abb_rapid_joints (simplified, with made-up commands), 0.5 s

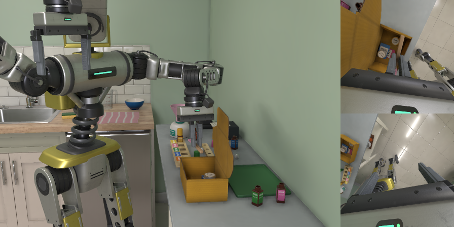R joints -5 130 40 110 -41 100 -139, 302 -268 1276, 0 0 -100, 0 -100 0, 110. L joints 79 47 -81 121 79 -87 35, 395 137 1001, 14 -10 -98, -62 -79 -1, 10. Torso joints 467. Base. Camera 994 -730 1366, -61 75 -25, 77 63 0
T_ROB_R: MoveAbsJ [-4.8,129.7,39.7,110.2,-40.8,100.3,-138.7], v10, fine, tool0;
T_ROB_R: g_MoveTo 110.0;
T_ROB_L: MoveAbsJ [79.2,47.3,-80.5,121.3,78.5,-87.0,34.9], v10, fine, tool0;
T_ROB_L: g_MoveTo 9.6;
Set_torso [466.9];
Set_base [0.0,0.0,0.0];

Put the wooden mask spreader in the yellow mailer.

T_ROB_R: MoveAbsJ [-4.9,129.5,39.5,110.7,-41.1,99.9,-138.6], v10, fine, tool0;
T_ROB_L: MoveAbsJ [66.7,52.8,-89.4,119.6,64.5,-72.4,23.5], v300, fine, tool0;
T_ROB_L: g_MoveTo 0.5;
Set_torso [469.6];
Set_base [-0.2,0.0,0.0];
